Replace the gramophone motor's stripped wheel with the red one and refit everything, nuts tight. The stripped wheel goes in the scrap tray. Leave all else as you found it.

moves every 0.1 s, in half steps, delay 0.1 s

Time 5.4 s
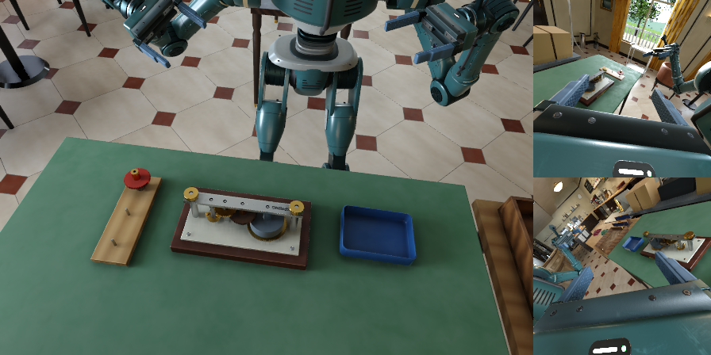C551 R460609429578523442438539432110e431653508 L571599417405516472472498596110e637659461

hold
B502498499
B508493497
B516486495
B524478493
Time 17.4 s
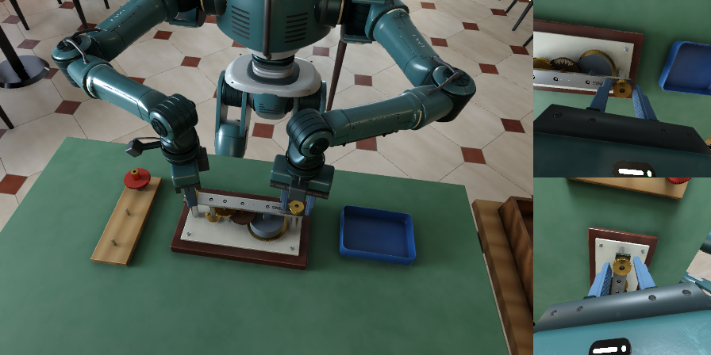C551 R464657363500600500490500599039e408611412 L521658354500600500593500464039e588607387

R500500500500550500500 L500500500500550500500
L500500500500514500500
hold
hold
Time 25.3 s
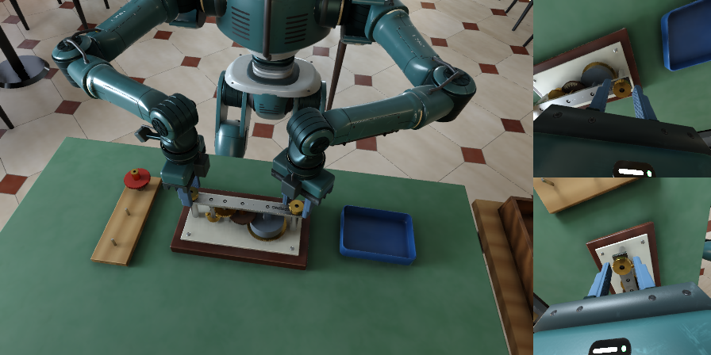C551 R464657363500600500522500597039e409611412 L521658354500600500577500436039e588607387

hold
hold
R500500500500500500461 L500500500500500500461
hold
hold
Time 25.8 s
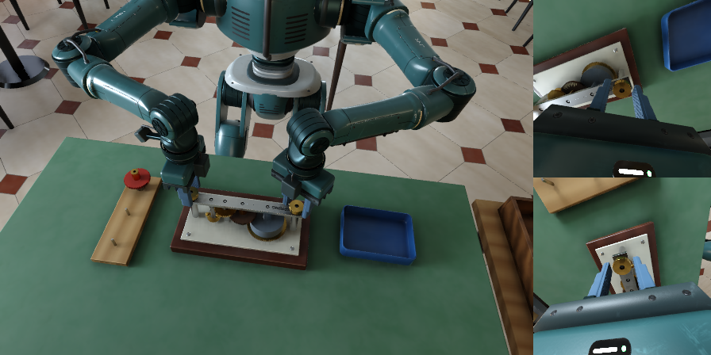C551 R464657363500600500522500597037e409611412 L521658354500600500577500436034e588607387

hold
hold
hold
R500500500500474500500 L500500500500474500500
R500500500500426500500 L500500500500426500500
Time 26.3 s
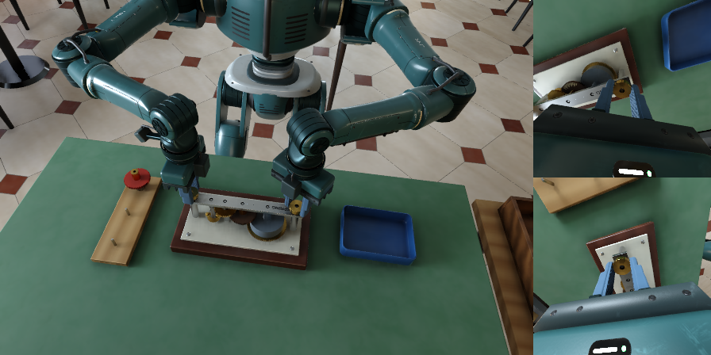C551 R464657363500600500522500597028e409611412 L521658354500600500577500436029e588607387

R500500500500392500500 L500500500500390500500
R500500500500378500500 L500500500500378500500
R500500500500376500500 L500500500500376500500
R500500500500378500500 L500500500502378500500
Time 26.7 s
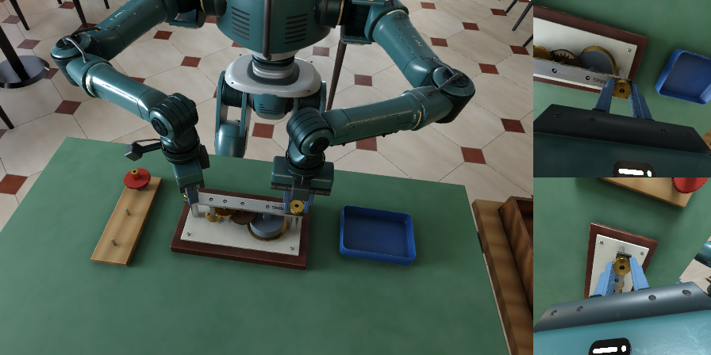C551 R464657363500600500456500590027e408610412 L521658354500600500600500498029e588608387

R500500500500376500500 L502500500502376500500
R500500500500376500500 L502500500500376500500
R500500500500376502500 L502500500500376500500
R500500500500378502500 L502500500502376500500
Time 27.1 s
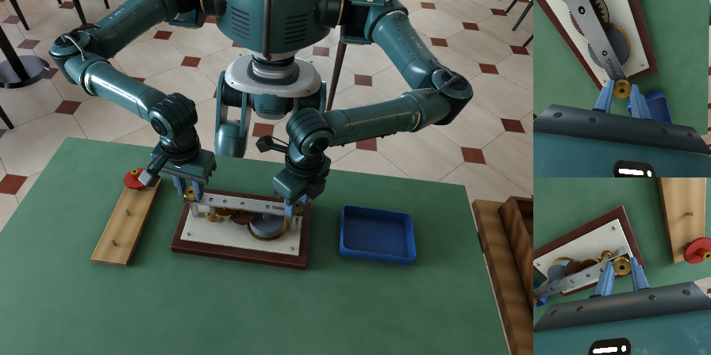C551 R464656363501600500403501522027e408608412 L521658354500600500564500577029e587610387

R500500500500378500500 L502500500502378500500e500498500
R500500500500376502500 L502500500500376500500
R500500500500378502500 L502500502502378500500
R500500500500376502500 L502500502502376500500
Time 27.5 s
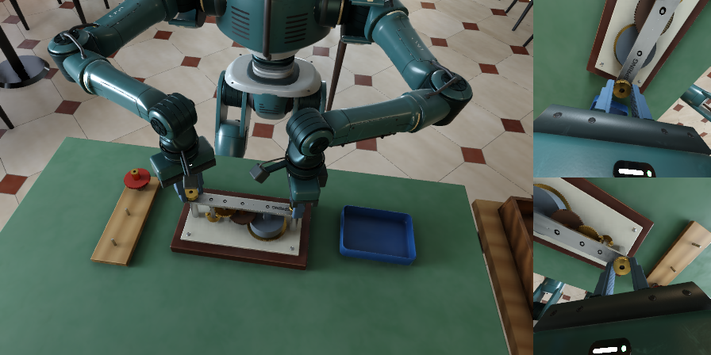C551 R464656363501600500421500438027e408607412 L521658354500600499481501598029e587610387

R500500500500376502500 L502500502502376500500
R500500500500376502500 L502500502502376500500
R500500500500376500500 L502500502502376500500
R500500500500376500500 L502500502502376500500
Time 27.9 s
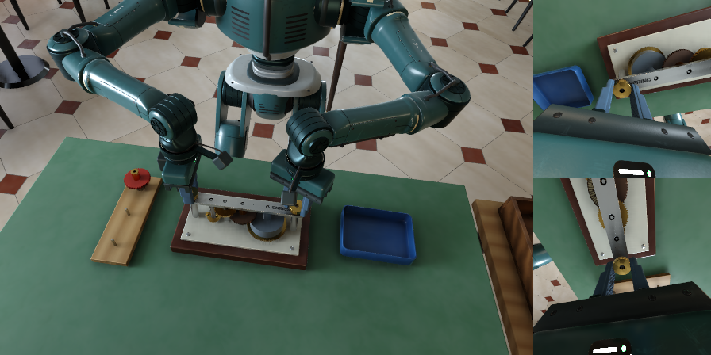C551 R464656363501600500498500400027e408606412 L521658354500600499412500547029e587612388

R500500500500376502500 L502500502502376500500
R500500500500376500500 L502500502502376502500
R500500500500376500500 L500500502502376502500
R500500502500378500500 L500500502502378500500
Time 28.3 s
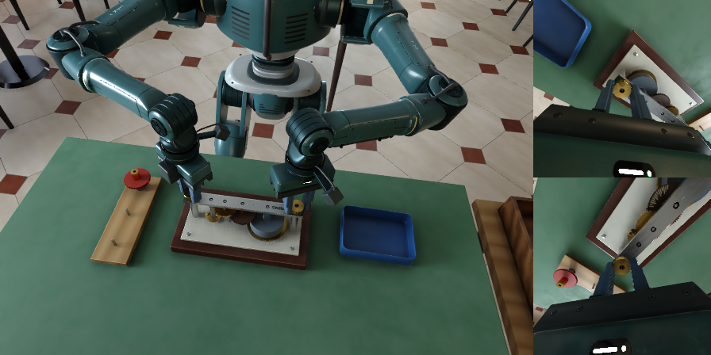C551 R464656362501600500577500437027e408606412 L521658354500600500409500460029e587613388

R500500502500376500500 L500500502500376500500
R500500502500376500500 L500500502500376500500
R500500502500404500500 L500500502502404500500
R500500502500452500500 L500500502500452500500
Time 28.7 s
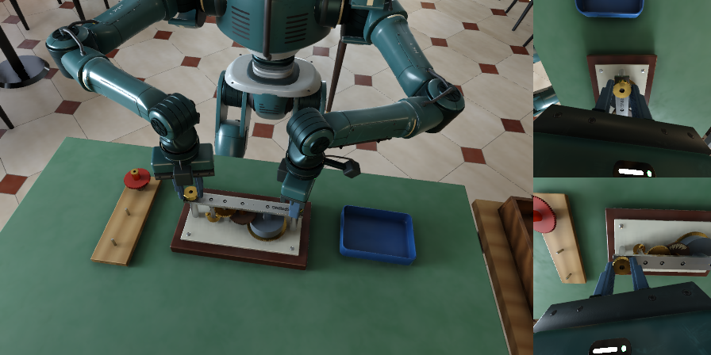C551 R464656362501600500598499521027e408605412 L521658354500600500474500403029e586616388

hold
hold
hold
R500500502500550500512 L500500500500550500510
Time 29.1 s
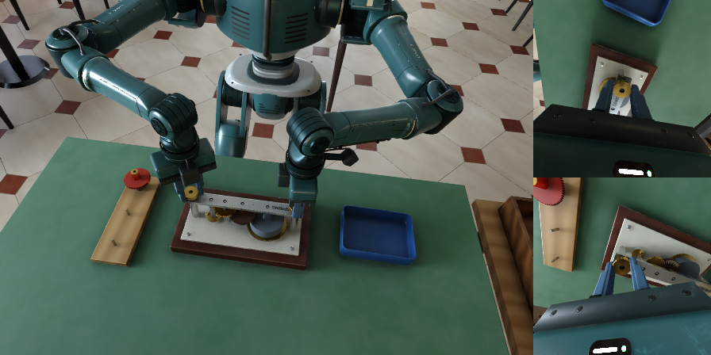C551 R464656362500600500591500541027e408605412 L521658354500600500495500400029e586616388

R500500502500600500500 L500500500500600500500
R500500500500624500500 L500500500500622500500
R500500498500624500500e500496500 L500498500500624500500
R500500500500624500500 L500498500500624500500
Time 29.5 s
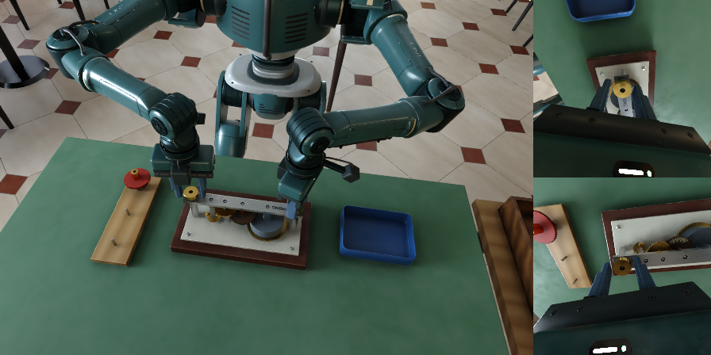C551 R464656363500600500599500486039e408606412 L521658354500600500443500418039e586615388

R500498500500622500500 L500500500500622500500
R500500500500622500500 L500500500500622500500
R500500500498622500500 L500500500500624500500
R500500500498624500500 L500500500500624500500
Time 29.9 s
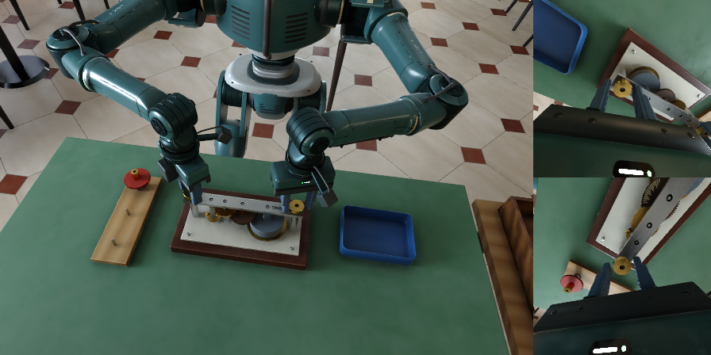C551 R464656363500600500551500414039e408605412 L521658354500600500400500493039e587612388

R500500500500624500500 L500500500500624502500
R500500500500622500500 L500500500500622502500
R500500500500622500500 L500500500500622500500
R500500500500624500500 L500500500498624500500
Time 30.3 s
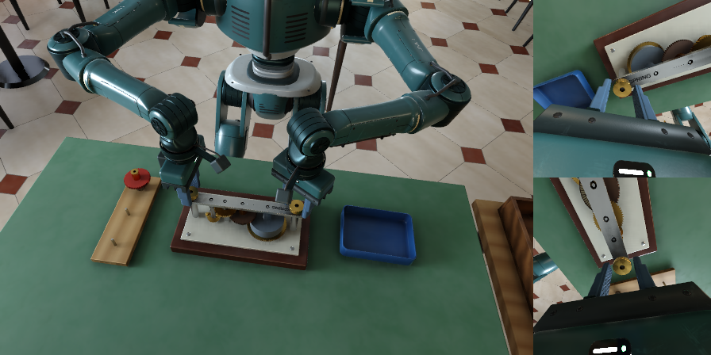C551 R464656363500600500465500406039e408607412 L521658354500600500432500574039e587611388

R500500500500622500500 L498500500498622500500
R500500500498622500500 L500500500500622500500
R500500500498624500500e500500500 L500500500500624500500
R500500500500622500500 L500500500500622500500
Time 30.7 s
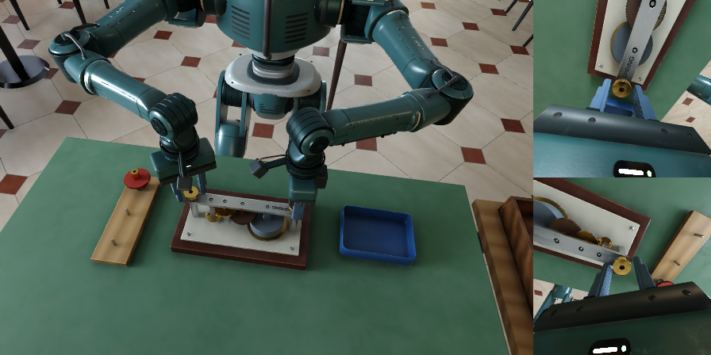C551 R464656363500600500405500469039e408608412 L521658354500600500516500599039e587609387

R500500500500622500500 L500500500500622500500
R500502500500624500500 L500500500500624500500
R500500500500622500500 L500500500500622500500
R500500500500624500500 L500500500500624500500
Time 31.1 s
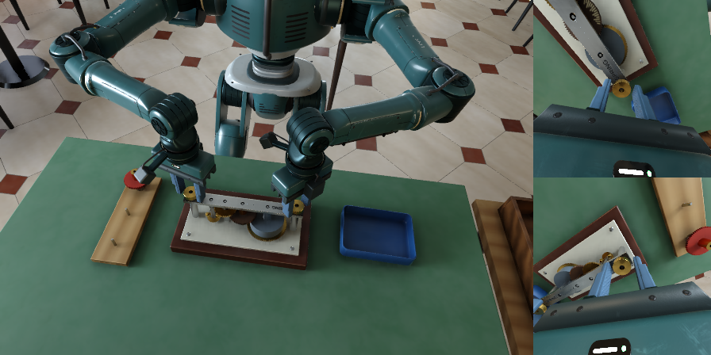C551 R464656363500600500416500554039e408609412 L521658354500600500587500550039e588608387

R502500500500624500500 L500500500500624500500
R500500500500624500500e500502500 L500500500500624500500
R500500500500614500500 L500500500500614500500
R500500500500574500500 L500500500500574500500
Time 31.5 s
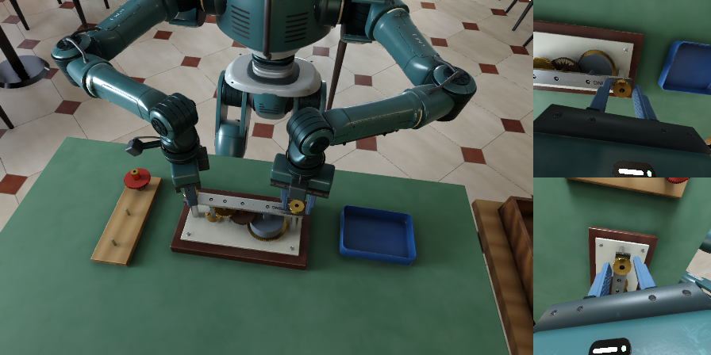C551 R464656363500600500490500600039e409610412 L521658354500600500593500464039e588607387

hold
R500500500500504500500
hold
R500500500500500500461 L500500500500500500461
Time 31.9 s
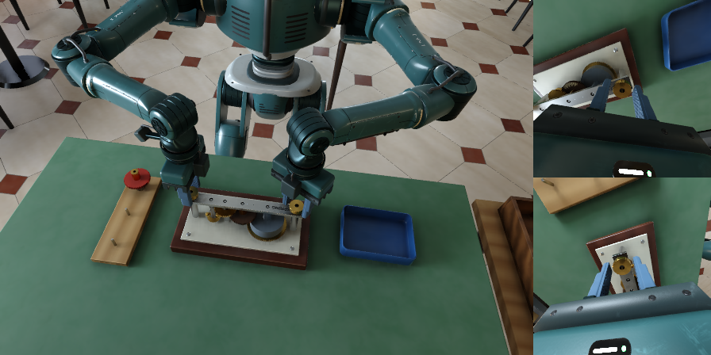C551 R464656363500600500523500597039e409610412 L521658354500600500577500436039e588607387

hold
hold
hold
R500500500500492500500 L500500500500492500500
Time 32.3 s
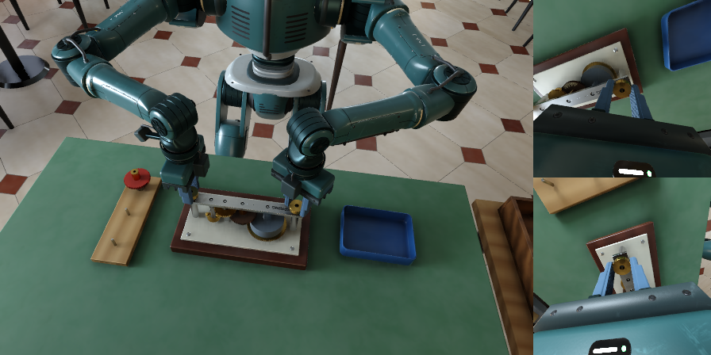C551 R464656363500600500523500597028e409610412 L521658354500600500577500436029e588607387

R500500500500450500500 L500500500500450500500
R500500500500404500500 L500500500500404500500
R500500500500382500500 L500500500500382500500
R500500500500378500500 L500500500500378500500
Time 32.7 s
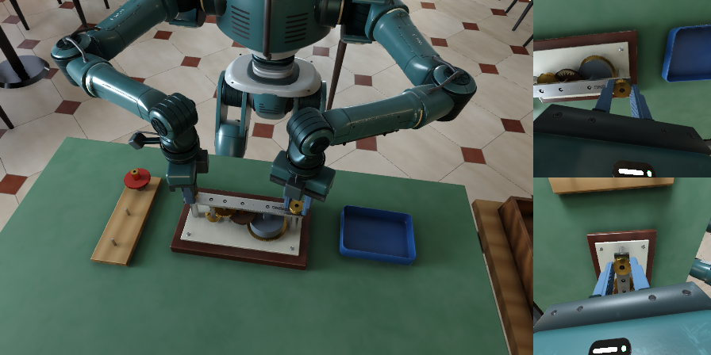C551 R464656363500600500488500599028e408610412 L521658354500600500594500466028e588607387

R500500500500378500500 L500500500500378500500
R500500500500376500500 L500500500502376500500
R500500500500378500500 L502500500502378500500
R500500500500378500500 L502500500500378500500
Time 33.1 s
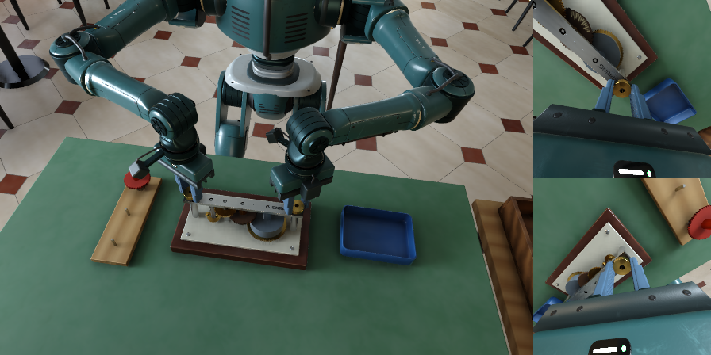C551 R464656363500600500415500553028e408608412 L521658354500600500586500551028e587608387

R500500500500378500500 L502500500500378500500
R500500500500376500500 L502500500500376500500
R500500500500376500500 L502500500500376500500
R500500500500376500500 L502500502502376500500
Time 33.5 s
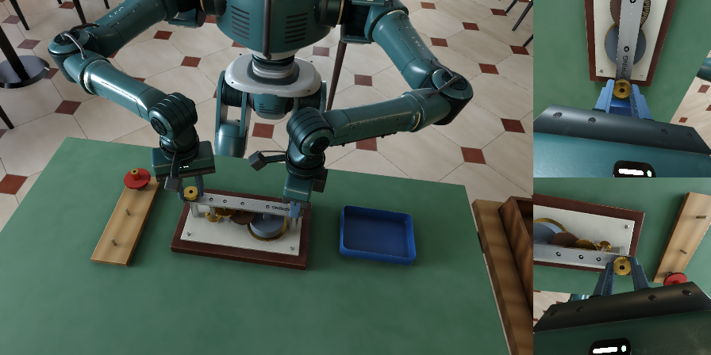C551 R464656363501600500405501468028e408607412 L521658354500600500514500599028e587610387

R500500500500378500500 L502500502502378500500
R500500500500378500500 L502500502502378500500
R500500500500376500500 L502500502502376500500
R500500500500376500500 L502500502502376500500
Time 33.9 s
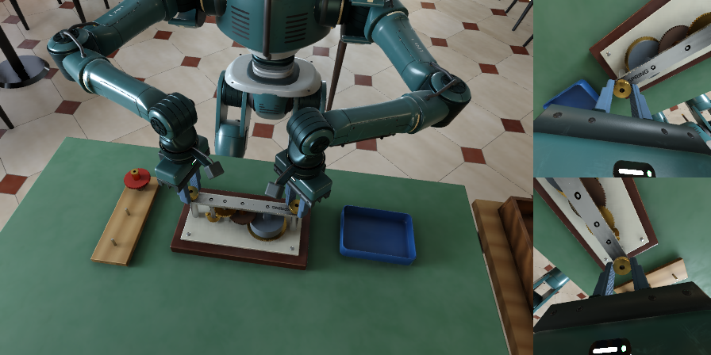C551 R464656363501600500465500406028e408607412 L521658354500600499432500573028e587611388

R500500500500378500500 L502498502502376500500
R500500500500376500500 L502498502502376500500
R500500500500376500500 L502498502502378500500
R500500500500378500500 L500498502502378500500
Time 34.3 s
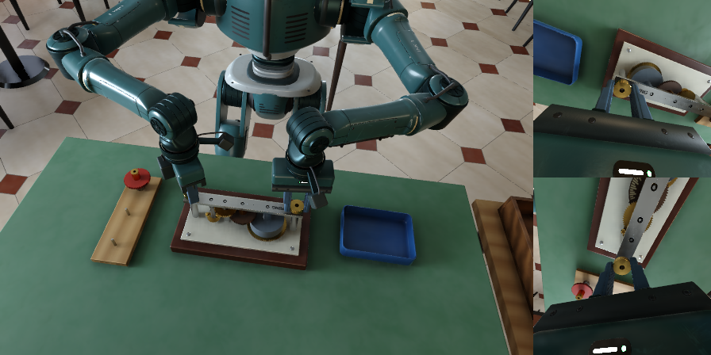C551 R464656362501600500552500415028e408606412 L521658354500600499400500492028e587613388

R500500500500378500500 L500498502502376502500
R500500500500378500500 L500498502502378502500
R500500500500378500500 L500498502500378500500
R500500500500386500500 L500498502500386500500
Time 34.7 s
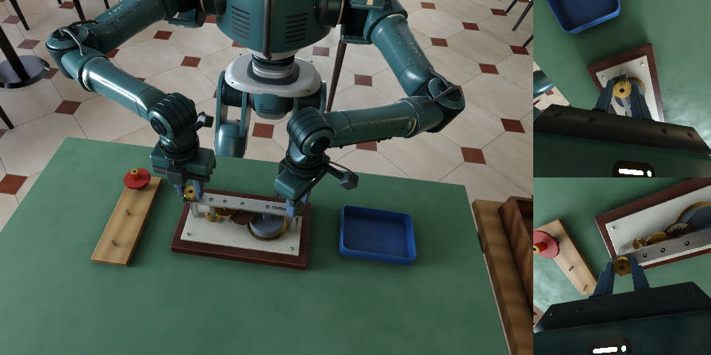C551 R464656362501600500599499487028e408605412 L521658354500600500444500417028e586615388

R500500500500424500500 L500498502500426500500
L500498502500470500500
hold
hold
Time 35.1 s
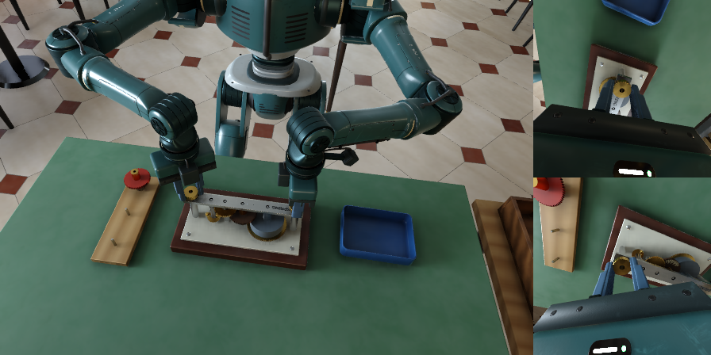C551 R464656362500600500591499541028e408605412 L521658354500600499495499400028e586617388

R500500500500550500511 L500498500500552500511
R500500500500598500500 L500498502500600500500
R500500500500620500500 L500500500500622500500
R500500500500622500500e502496498 L500502500500624500500
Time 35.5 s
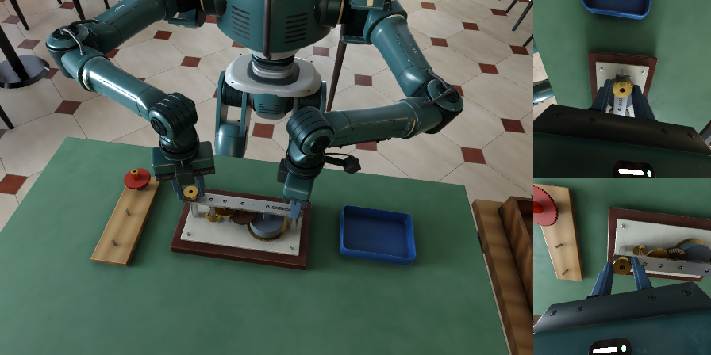C551 R464656362501600500600499508037e408605412 L521657354500600500462500407039e586616388

R500500500500624500500 L500500500500624500500
R500500502500624500500 L500498500500622500500
R500500502500622500500 L500500500500622500500
R500500500500622500500 L500502500500622500500
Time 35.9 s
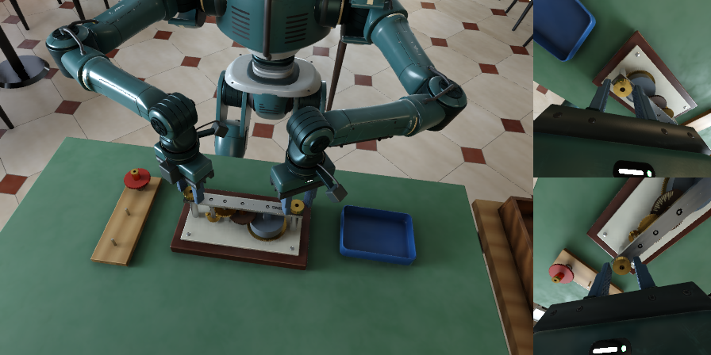C551 R464656363500600500568500427039e408605412 L521657354500600500404500472039e587613388

R500500500500622500500 L500500500498622500500
R500500500500622500500 L500500500498622500500
R500500500500622500500 L500500500500624500500
R500500500500622500500 L500500500500622500500
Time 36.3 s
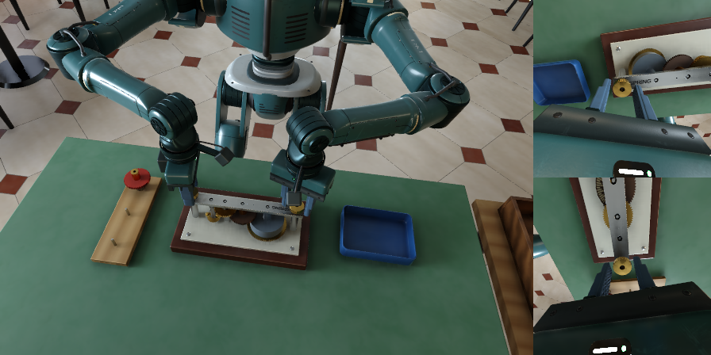C551 R464656363501600500486500401039e408606412 L521657354500600499418501557039e587612388

R500500500500624502500 L500500500500624500500
R500500500500622502500 L500498500500622500500
R500500500498622500500 L500498500500622500500
R500500500498624500500 L500500500500622500500
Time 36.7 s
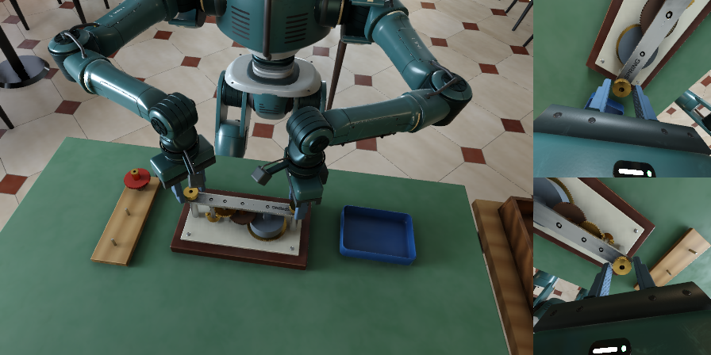C551 R464656363500600500414500449039e408607412 L521657354500600500493500600039e587610387

R500500500500624500500e500498500 L500502500500624500500
R500500500500622500500 L500500500500622500500
R500500500500622500500 L500500500500622500500
R500500500500622500500 L500500500500622500500
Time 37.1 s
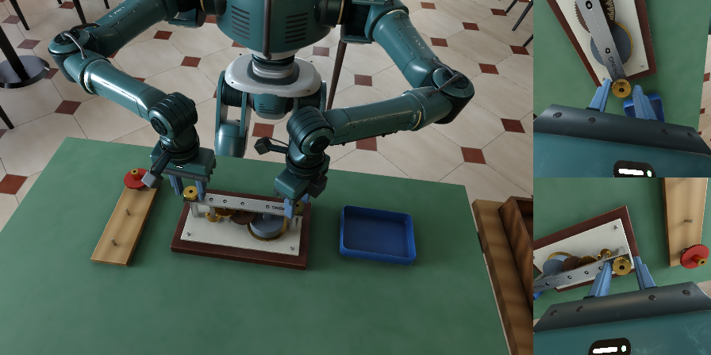C551 R464656363500600500406500535039e408607412 L521657354500600500574500568039e588608387

R500500500500622500500 L500500500500622500500
R500500500500624500500 L500500500500624500500
R500500500500624500500 L500500500500624500500
R502500500500614500500 L500500500500614500500
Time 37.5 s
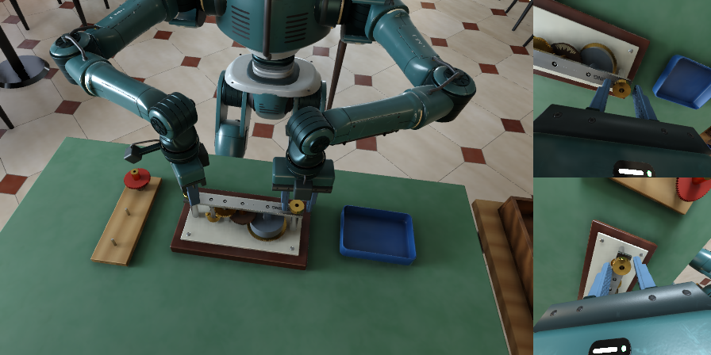C551 R464656363500600500469500595039e408609412 L521657354500600500599500485039e588607387

R502500500500574500500 L500500500500574500500
R500500500500528500500 L500500500500528500500
hold
hold
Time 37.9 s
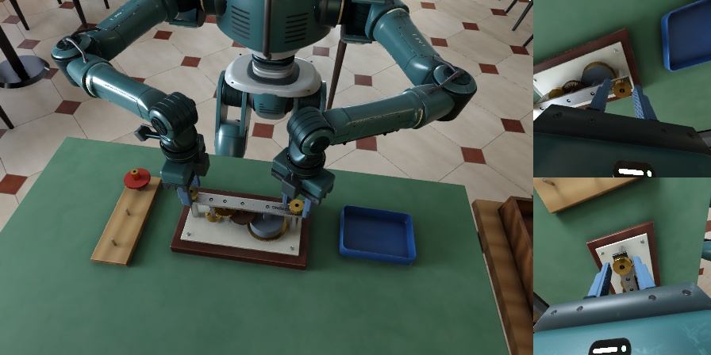C551 R464656363500600500523500597039e409610412 L521657354500600500577500436039e588607387

R500500500500500500461 L500500500500500500461
hold
hold
hold
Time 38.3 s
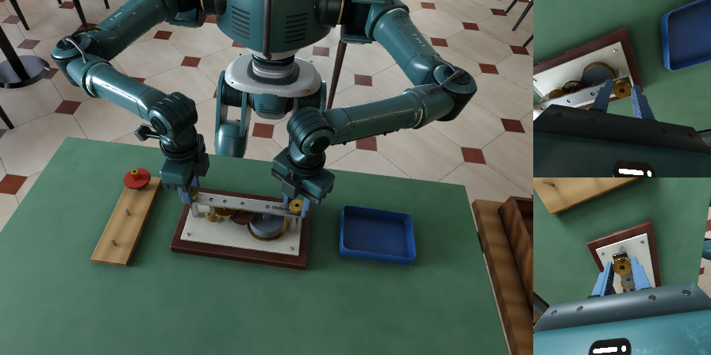C551 R464656363500600500523500597030e409610412 L521657354500600500576500436029e588607387

hold
hold
R500500500500490500500 L500500500500492500500
R500500500500450500500 L500500500500450500500
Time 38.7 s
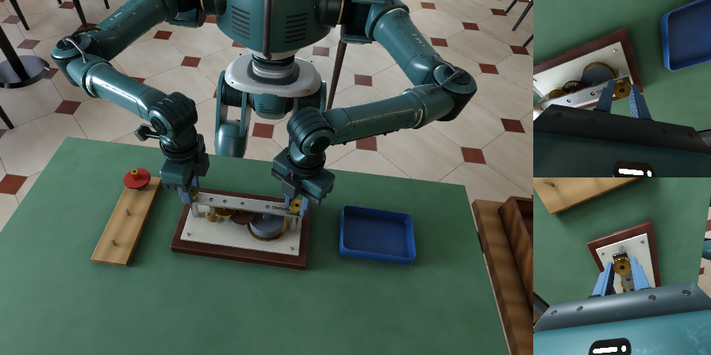C551 R464656363500600500522500597029e409610412 L521657354500600500577500436027e588607387

R500500500500406500500 L500500500500404500500
R500500500500384500500 L500498500500382500500
R500500500500376500500 L500498500500378500500
R500500500500376500500 L500498500500378500500
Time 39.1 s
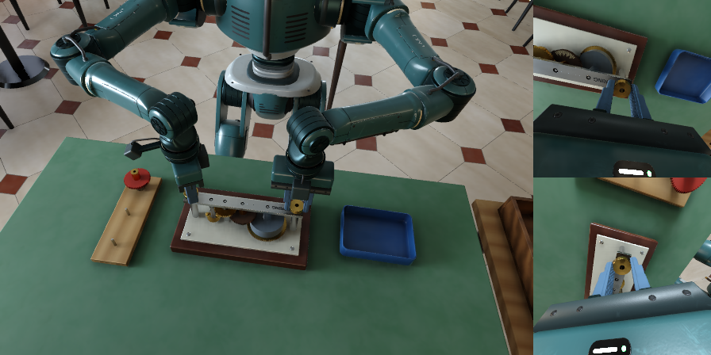C551 R464656363500600500457500590029e408609412 L521657354500600500600500498027e588608387

R500498500500378500500 L500498500502378500500
R500498500500376500500 L502498500502376500500
R500498500500376500500 L502498500500376500500
R500498500500376500500 L502496500500374500500
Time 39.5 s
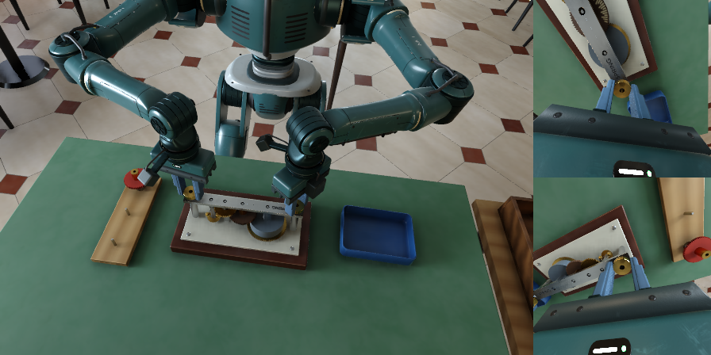C551 R464656363501600500403501522029e408608412 L521657354500600500564500576027e587609387

R500498500500378500500 L502496500502378500500
R500498500500376500500 L502496500502376500500
R500496500500376500500 L502496502500376500500
R500496500500378500500 L502496502502378500500
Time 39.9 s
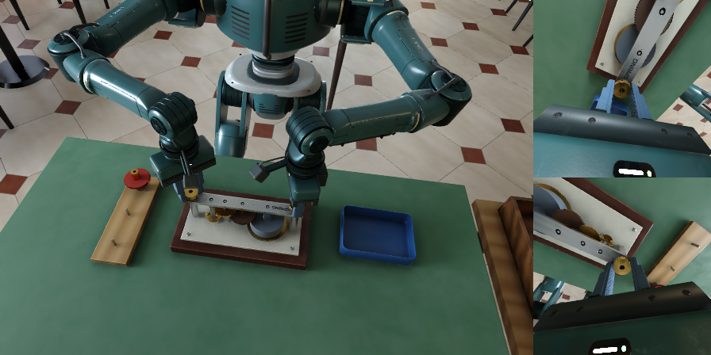C551 R464656363501600500421501438029e408607412 L521657354500600500480500598027e587610387

R500496500500378500500 L502496502502376500500
R500496500500378500500 L502494502500378500500
R500496500500376500500 L502494502502376500500
R500496500500376500500 L502494502502376500500e500500500
